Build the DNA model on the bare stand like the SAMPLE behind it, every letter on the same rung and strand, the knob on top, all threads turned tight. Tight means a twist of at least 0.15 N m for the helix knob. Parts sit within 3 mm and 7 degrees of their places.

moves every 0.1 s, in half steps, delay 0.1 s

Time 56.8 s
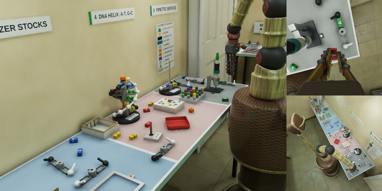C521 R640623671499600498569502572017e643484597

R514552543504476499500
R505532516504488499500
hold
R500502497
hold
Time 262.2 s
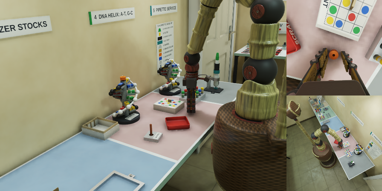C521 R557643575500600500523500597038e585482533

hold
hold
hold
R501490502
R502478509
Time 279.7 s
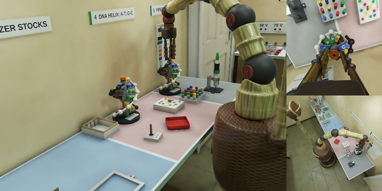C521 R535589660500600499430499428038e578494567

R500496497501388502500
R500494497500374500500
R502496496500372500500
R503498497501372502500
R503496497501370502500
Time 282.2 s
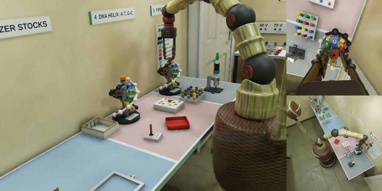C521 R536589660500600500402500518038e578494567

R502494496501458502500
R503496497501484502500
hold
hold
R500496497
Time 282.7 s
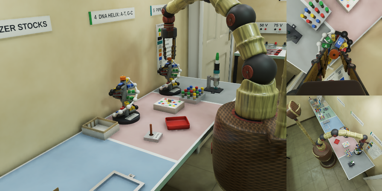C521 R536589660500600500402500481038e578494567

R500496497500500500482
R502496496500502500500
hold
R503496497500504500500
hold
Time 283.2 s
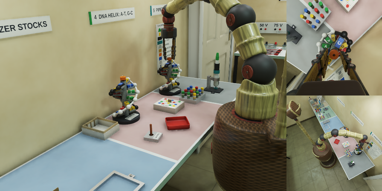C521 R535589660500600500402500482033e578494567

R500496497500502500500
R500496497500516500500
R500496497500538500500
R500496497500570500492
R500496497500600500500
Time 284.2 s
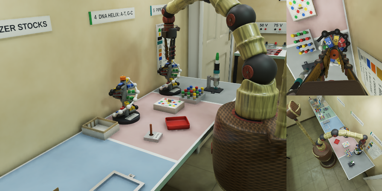C521 R536589660500600500449500586027e578494567

R499496498498630501500
R499496498498630501500
R499496498500628500500
R499496498500628500500
R499496498501630502500
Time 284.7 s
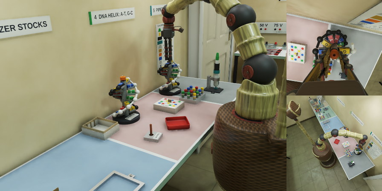C521 R536589660500600500545500589027e578494567

R500496500501630502500
R500496500501630502500
R500496500501630502500
R500496500501630502500
R500496500501630502500
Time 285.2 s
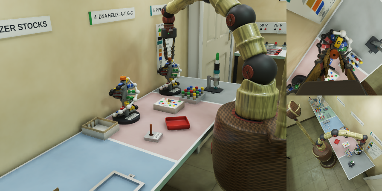C521 R536589660500600500600500499027e578494567

R500496500501630502500
R502496499500630500500
R502496499500630500500
R502496499500630500500
R502496499500628500500
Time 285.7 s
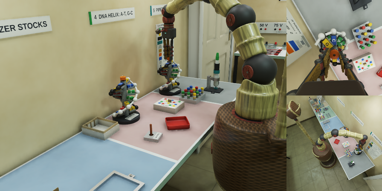C521 R535589660500600500533500405027e578494567

R502496499500628500500
R502496499500630500500
R502496499500616500500
R502496499500592500500
R500496497500560500500
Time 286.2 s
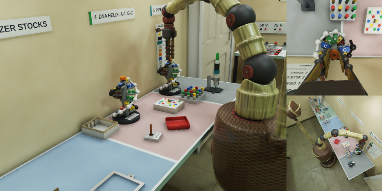C521 R535590660500600500434500425027e578494567

hold
R500496497500508500500
hold
hold
R500496497500498500511
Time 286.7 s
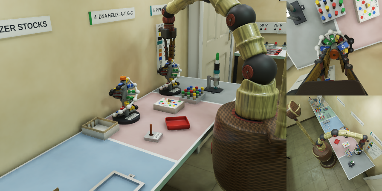C521 R535590660500600500421500439027e578494567

R500496497500496500500
hold
R500496497500496500500
R503496497500496500500
R503496497500492500500
R503494497500474500500
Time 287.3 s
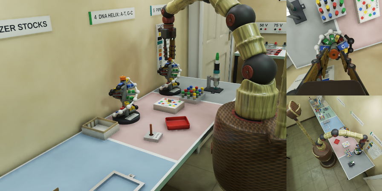C521 R535590660500600500423500437038e578494567

R502496496500448500500
R502496496500414500500
R502496496501388502500
R502496499501374502500
R503496497500372500500
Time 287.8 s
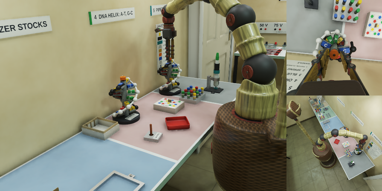C521 R535590660500600500466500406038e578494567

R503496497500370500500
R500496497500370500500
R500494497501370502500
R502496496500372500500
R503496497502372499500
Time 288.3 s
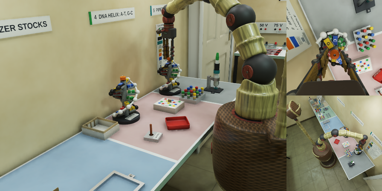C521 R535589660500600500570500428038e578494567

R503496497502372499500
R500496497501370502500
R500496497500370500500
R503496497500370500500
R503496497500372500500
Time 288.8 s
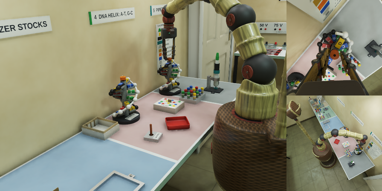C521 R535589660500600500595500530038e578494567

R503496497501372502500
R500496497501370502500
R500494497502370499500
R500496497502370499500
R500496497500372500500
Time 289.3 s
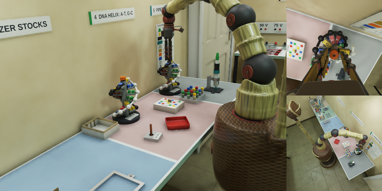C521 R535589660500600500515500599038e578494567

R503496497500372500500
R503496497501372502500
R503496497501370502500
R502494496501370502500
R500494497500374500500
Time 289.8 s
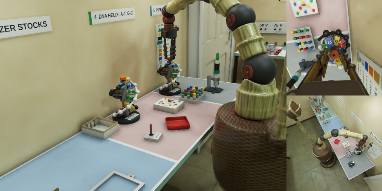C521 R536589660500600500412500548038e578494567

R500496497500396500500
R502498499500424500500
R503496497501458502500
hold
hold
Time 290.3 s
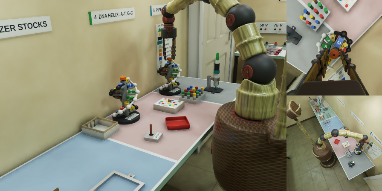C521 R535589660500600500402500482038e578494567

hold
R500498497
hold
R500496497500500500482
hold
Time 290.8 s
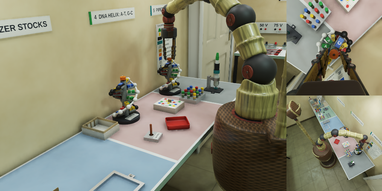C521 R535589660499600500402499481038e578494567

R503496497502502499500
R503496497
R502496496500504500500
hold
R502496496500508500500
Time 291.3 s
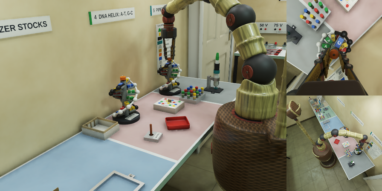C521 R535589660500600500401500483027e578494567

R502496496500526500500
R502496496500552500500
R502496496500586500500
R502496496500612500500
R502496496500626500500
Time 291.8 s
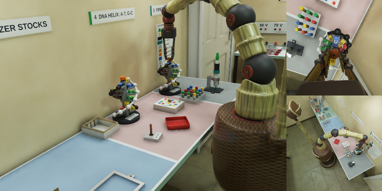C521 R535589660500600500407500537027e578494566

R502496496498628501500
R500496497498628501500
R500496497498630501500
R500496497500630500500
R499496496500630500500
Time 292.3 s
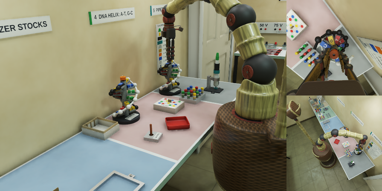C521 R536589660500600500492500600027e578494567

R499496496498628501500
R499496498498628501500
R499496498498630501500
R499496498500630500500
R499496498501630502500
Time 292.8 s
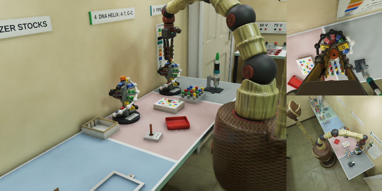C521 R536589660501600500586500552027e578494567

R499496498501630502500
R499496498501630502500
R500496500501628502500
R500496500501628502500
R500496500501630502500
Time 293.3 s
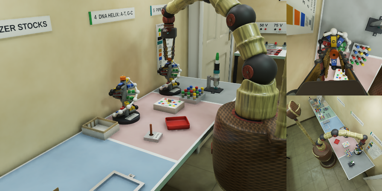C521 R536589660500600500584500446027e578494567

R500496500500630500500
R500496500500630500500
R500496500500630500500
R500496500500630500500
R502496499500628500500
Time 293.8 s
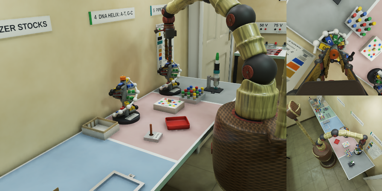C521 R535590660500600499489499401027e578494567

R502496499500624500500
R502496499500604500500
R502496499500578500500
R502496499500544500500
hold
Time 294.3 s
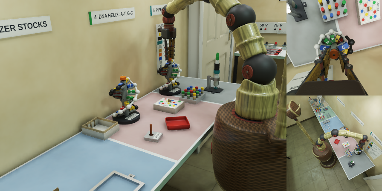C521 R535590660500600500422500438027e578494567

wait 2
R502496499500498500511
hold
R503496497500496500500
hold
R503496497500496500500
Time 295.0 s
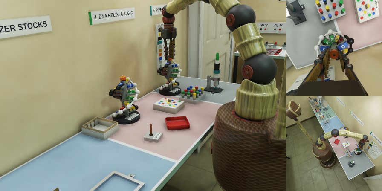C521 R535590660500600500422499437031e578495567

R500494497500494500500
R500494497503474500500
R502496496503448500500
R502496496500414500500
R502496496500390500500
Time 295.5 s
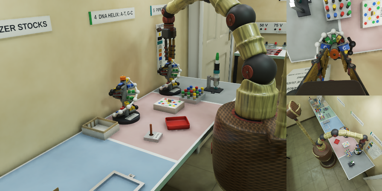C521 R535589660500600501440500420038e578494567

R502496499500378500500
R503496497500376500500
R502496496500374500500
R502496496501374502500
R500494497501374502500
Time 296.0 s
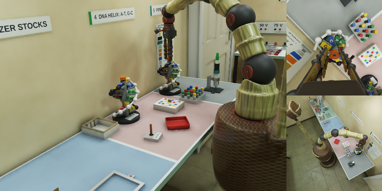C521 R535589660500600500549500413038e578494567

R503494497500374500500
R503496497500374500500
R502498499500374500500
R500496497501374502500
R500494497503374500500
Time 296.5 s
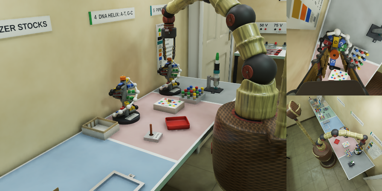C521 R535589660500600500600500503038e578494567

R502494496503374500500
R503496497502378499500
R503498497500398500500
R502496499500424500500
R500496497500458500500
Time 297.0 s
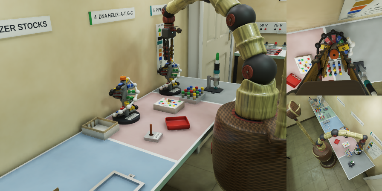C521 R535589660499600500558500582038e578494567

hold
R502496496
hold
R503496497500500500500
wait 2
R500496497500502500482
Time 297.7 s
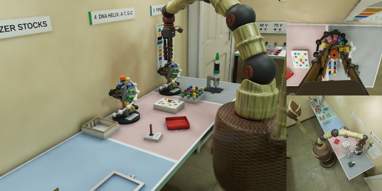C521 R535589660500600500552500586038e578494567

hold
R500494497500502500500
R503494497501502502500
R503496497501504502500
R502496496500508500500
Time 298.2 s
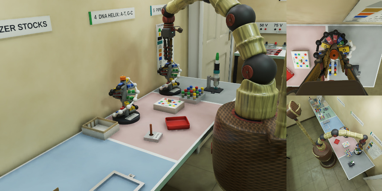C521 R535589660499600500554500584027e578494567

R502496496499526498500
R502496496500552500492
R502496496500586500500
R502496496500612500500
R502496496500626500500
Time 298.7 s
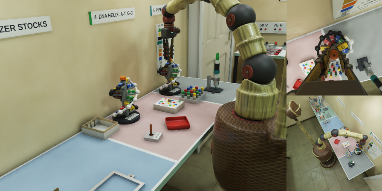C521 R535589660500600500584500554027e578494567

R502496496500628500500
R501496494498628501500
R499496496498624501500
R499496496498604501500
R499496496500580500500
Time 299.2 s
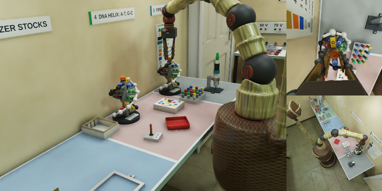C521 R536589660500600500587500451027e578494567

R497496497500558500500
R497496497500548500500
R497496497498542501500
R497496497498540501500
R497496497498538501500
